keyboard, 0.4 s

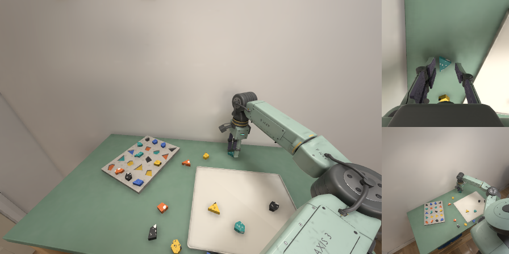R 206 451 501, 0 100 0, 8 0 -100, 44. Base. Camera 492, 0 54 84, 100 0 0

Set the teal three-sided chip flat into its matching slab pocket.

> f13 q1 x22
